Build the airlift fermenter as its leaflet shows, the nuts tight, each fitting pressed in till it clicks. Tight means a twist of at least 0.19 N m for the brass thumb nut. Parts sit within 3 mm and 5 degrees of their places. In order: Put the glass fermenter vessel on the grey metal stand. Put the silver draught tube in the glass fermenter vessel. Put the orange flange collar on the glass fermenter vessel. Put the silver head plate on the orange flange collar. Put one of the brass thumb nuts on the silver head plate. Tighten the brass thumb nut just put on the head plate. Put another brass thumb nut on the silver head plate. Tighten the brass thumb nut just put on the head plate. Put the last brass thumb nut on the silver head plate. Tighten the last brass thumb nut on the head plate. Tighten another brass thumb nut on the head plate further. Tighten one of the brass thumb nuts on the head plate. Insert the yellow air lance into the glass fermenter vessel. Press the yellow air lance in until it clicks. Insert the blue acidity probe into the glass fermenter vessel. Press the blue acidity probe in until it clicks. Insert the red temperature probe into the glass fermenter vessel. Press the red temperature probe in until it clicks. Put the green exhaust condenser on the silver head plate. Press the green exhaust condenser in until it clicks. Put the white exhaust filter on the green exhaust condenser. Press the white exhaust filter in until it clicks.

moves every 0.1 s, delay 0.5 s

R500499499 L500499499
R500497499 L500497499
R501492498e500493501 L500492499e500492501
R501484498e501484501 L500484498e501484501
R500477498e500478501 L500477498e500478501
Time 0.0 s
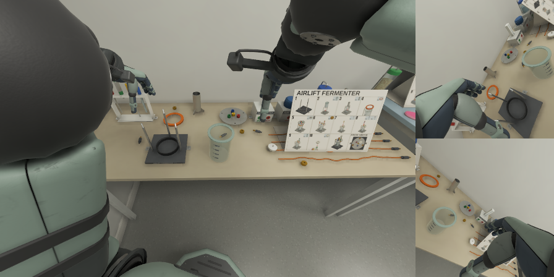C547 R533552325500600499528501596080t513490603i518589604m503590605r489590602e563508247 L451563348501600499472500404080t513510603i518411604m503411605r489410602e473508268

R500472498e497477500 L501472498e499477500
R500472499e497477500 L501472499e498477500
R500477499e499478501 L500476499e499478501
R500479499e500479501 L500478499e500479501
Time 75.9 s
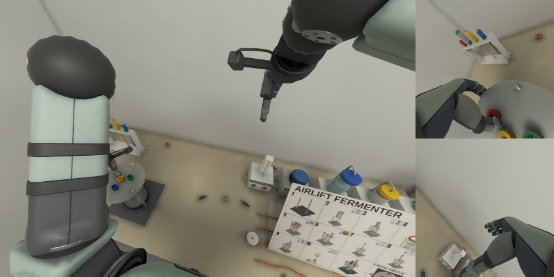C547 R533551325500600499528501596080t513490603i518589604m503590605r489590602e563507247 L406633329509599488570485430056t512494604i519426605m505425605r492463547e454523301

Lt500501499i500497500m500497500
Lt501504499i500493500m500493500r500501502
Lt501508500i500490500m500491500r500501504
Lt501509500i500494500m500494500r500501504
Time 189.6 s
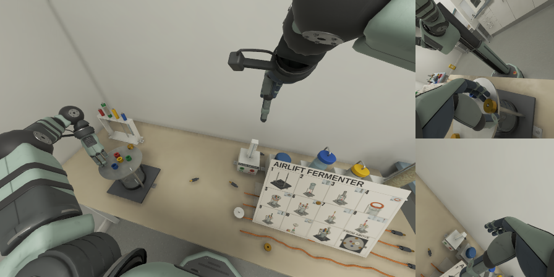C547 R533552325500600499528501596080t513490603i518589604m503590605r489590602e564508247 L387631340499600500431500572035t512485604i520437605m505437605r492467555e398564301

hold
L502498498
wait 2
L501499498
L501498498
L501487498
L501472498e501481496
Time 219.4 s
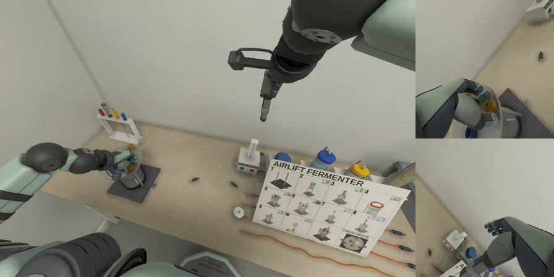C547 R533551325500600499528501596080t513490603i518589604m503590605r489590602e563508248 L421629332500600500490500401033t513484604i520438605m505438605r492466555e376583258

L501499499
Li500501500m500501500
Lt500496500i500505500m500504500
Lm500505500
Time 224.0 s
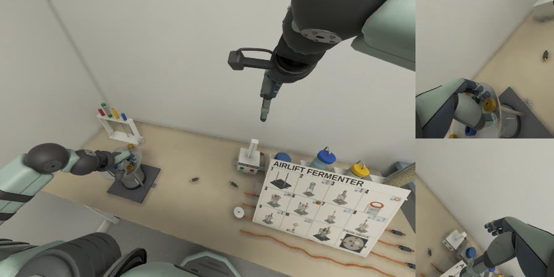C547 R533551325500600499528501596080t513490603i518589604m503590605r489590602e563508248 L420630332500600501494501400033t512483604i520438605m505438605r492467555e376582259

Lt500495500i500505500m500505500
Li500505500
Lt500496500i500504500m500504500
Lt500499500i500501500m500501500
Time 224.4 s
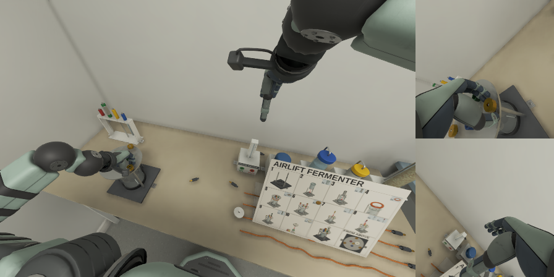C547 R533551325500600499528501596080t513490603i518589604m503590605r489590602e563508247 L420630332500600500499500400033t512483604i520438605m505438605r492467555e376582260

Lt501494499i499504499m500503499r500499499
Lt501486496i499507498m500506498r500500498
Lt502482494i499509497m500508497r500500497
L501498499500505500500
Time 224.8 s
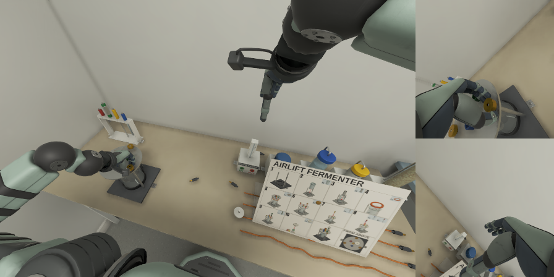C547 R533551325500600499528501596080t513490603i518589604m503590605r489590602e563508247 L420630332500600500499500400025t513480604i520442605m505442605r492467555e376582260

L501498499500517500500t502483495i499510498m500507498r500500498
L502499499500531500500r500500498
L502499499500544500500r500500498
L502499498500552500500t501487496i499507498m500504498r500500498
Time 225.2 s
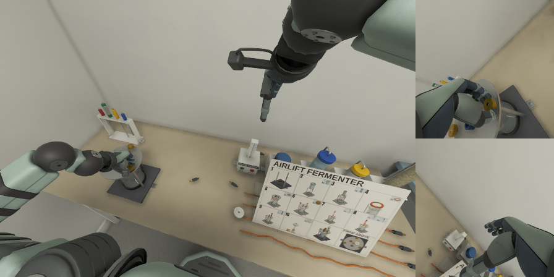C547 R533551325500600499528501596080t513490603i518589604m503590605r489590602e563508247 L420630332500600500499500400018t513476604i520445605m505446604r492466554e376582260

L502499498500556500500t501492498i499505498m500502499r500500498
L502499498500556500500t501494499i499503499m500501500r500499498
L502499498500556500500t501496499i499503499m500501500
L502498498500553499500t500497500i500502500m501500500r499499500
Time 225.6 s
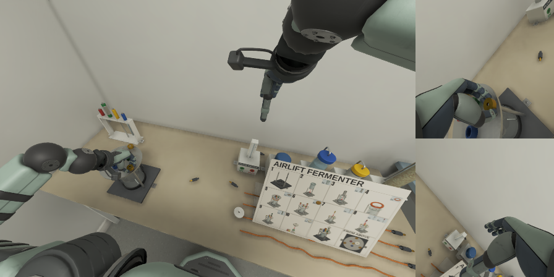C547 R533551325500600499528501596080t513490603i518589604m503590605r489590602e563508247 L420630332500600500469500405018t513476604i520445605m505446604r492466551e376584256

L502498498500544499500t500498500
L502498498501532500500t500498500i500501500m500499500r500500501
L501499497501517500500t500499500m499500500r501500500
Li500499500
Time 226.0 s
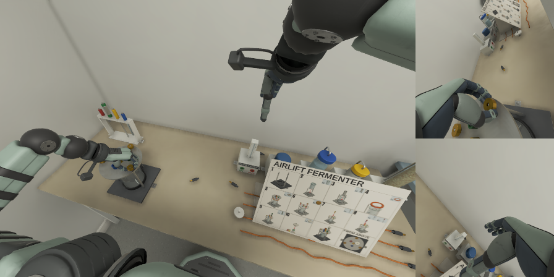C547 R533551325500600499528501596080t513490603i518589604m503590605r489590602e564508247 L421630332500600500411500455019t513477604i520445605m505446605r492466548e377582261

L501499498t499500499m500499500
L501499499t500500499i500498500
Lt500501500i500498500m500499500
Lt500504500i500495500m500496500
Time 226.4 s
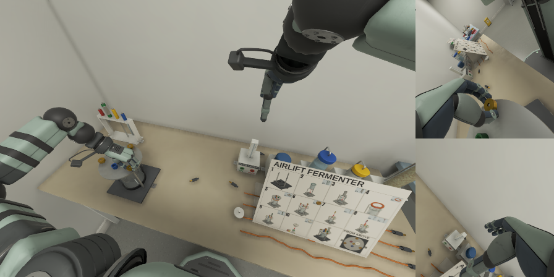C547 R533551325500600499528501596080t513490603i518589604m503590605r489590602e564508247 L421629331501600500400501510021t513479605i520445606m505445605r491465549e381574277

Lt500505500i500495500m500494500r500501503
Lt500503500r500501505
hold
L500499499500495500500i500499500r499500504
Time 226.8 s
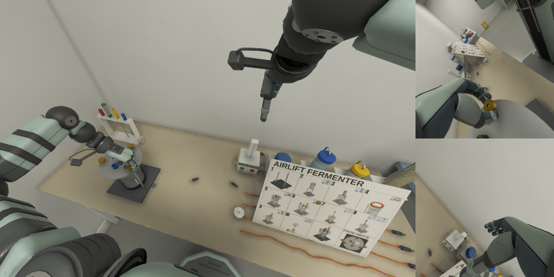C547 R533551325500600499528501596080t513490603i518589604m503590605r489590602e564508247 L421629331501600500401501511023t513480604i520443605m505444605r492465548e382573279

L500499499500483501500
L500499498500469501500
L500499498500456500500r500500501
L501499498501448500500e490520452
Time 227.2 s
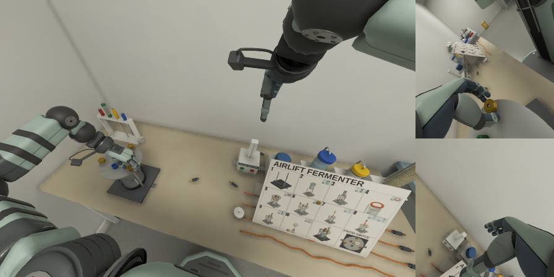C547 R533551325500600499528501596080t513490603i518589604m503590605r489590602e563508247 L421629331501600500401501511033t513484604i520438606m505438605r492466552e382573279

L501499499501445500500
L501499499500444499500
L501499500500444499500
L500499500500448500500
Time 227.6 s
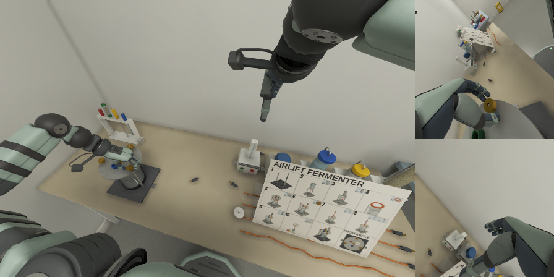C547 R533551325500600499528501596080t513490603i518589604m503590605r489590602e563508247 L420629331500600500402499481033t513484604i520438606m505438605r491466555e379576272

L500499500500456500500
L500499499501468500500
L500499499501483500500
hold
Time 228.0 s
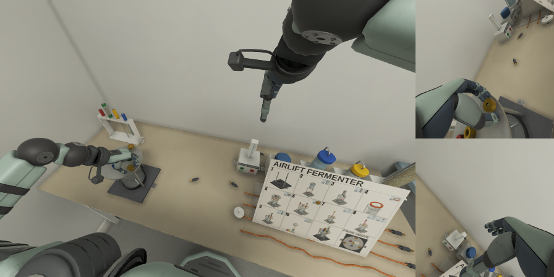C547 R533552325500600499528501596080t513490603i518589604m503590605r489590602e564508248 L421630332500600500445500417033t513484604i520438606m505438605r492466555e376584256

hold
hold
hold
hold
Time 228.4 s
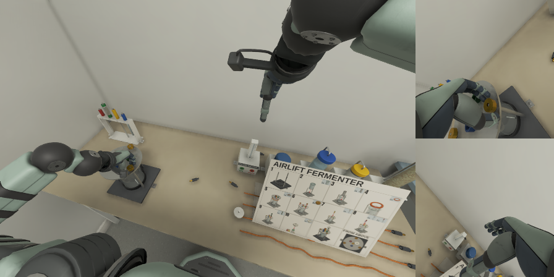C547 R533552325500600499528501596080t513490603i518589604m503590605r489590602e563508247 L420630331500600500497500400033t513484604i520438606m505438605r492466555e376582258

Lt500497500i500504500m500502500
Lt500495500i500506500m500505500
Lt500495500i500506500
Lt500496500m500504500
Lt500496499i500503499
Lt501490498i499506499m500504499r500500498
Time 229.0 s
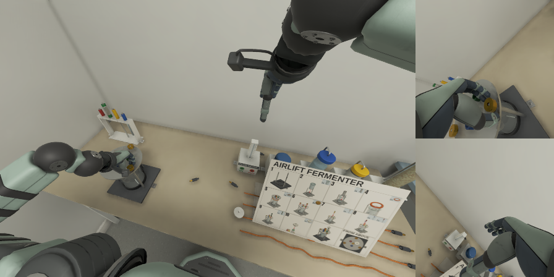C547 R533552325500600499528501596080t513490603i518589604m503590605r489590602e563508247 L420630332500600500499500400033t513484604i520438606m505438605r492466555e376582259

Lt501484495i499509497m500507497
Lt501482494i499510497m500507497r500500497
L501499499500505500500t502482495i499511497m500507498
L501499499500517500500t501487497i499509498m500504499r500500498
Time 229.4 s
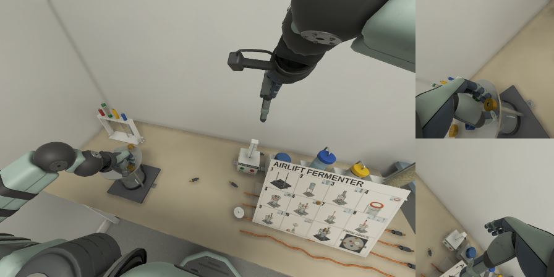C547 R533552325500600499528501596080t513490603i518589604m503590605r489590602e563508247 L420630332500600500499500400022t513478604i520444606m505443605r492466555e376582259

L501499499500531500500t501490497i498507498m500503499r500500498
L501499499500544500500t501493498i499505499m500501500r500500498
L501499499500552500500t501495499i499504499r500500498
L501499499500555500500t501496499m500501500r500499498
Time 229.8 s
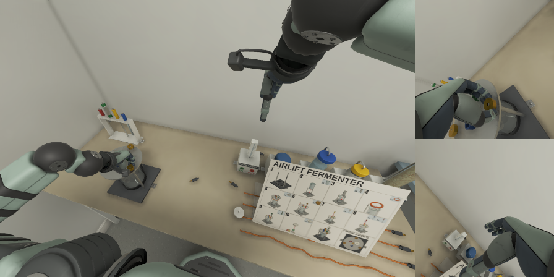C547 R533552325500600499528501596080t513490603i518589604m503590605r489590602e563508248 L420630331500600500498500400018t513476604i520445605m505446604r492466553e376582259

L502499499500556500500t500497499i499504499m500500499
L502499498500556500500m500499500r500499500
L501499498500553500500t499497499i500503499
L501499498501544500500t500494499i499505499m500501500r500500501
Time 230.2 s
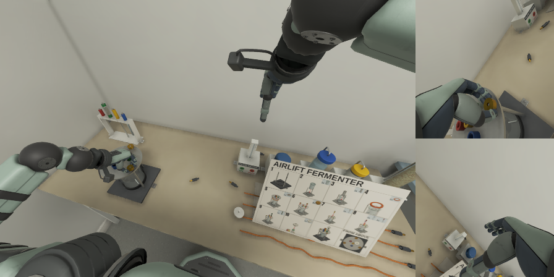C547 R533552325500600499528501596080t513490603i518589604m503590605r489590602e564508248 L420630332500600500452500412019t513476604i520445606m505445605r492466550e376585254

L502499498501532500500t500496499i500503499
L501498498500517500500t500499500i499500500m500501500r500500499
Lt499501500i500499500m500499500r500500499
L501499499t499501500i500498500
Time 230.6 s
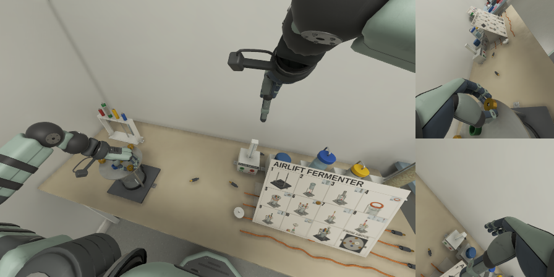C547 R533552325500600499528501596080t513490603i518589604m503590605r489590602e564508247 L420630332500600500404500473020t513477604i520444606m505444605r492465549e377579265

Lt499501500i500498500m500498500
Lt499501500i500498500
Lt499504500i500495500m500496500
Lt499505500i500494500m500496500r500501503
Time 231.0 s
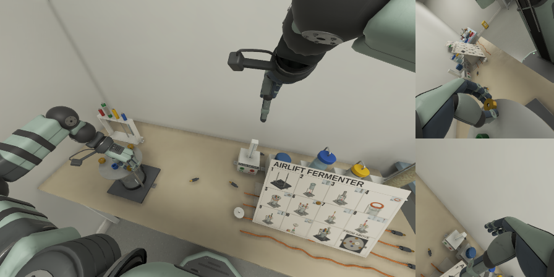C547 R533552325500600499528501596080t513490603i518589604m503590605r489590602e564508247 L421630331500600499401501511020t514478604i520445605m505444605r492465549e382573279

Li500496500m500496500r500501505
Lt500502500
L501499498501495500500r500500503
L500499498501483500500r500500502
L500500498500469500500
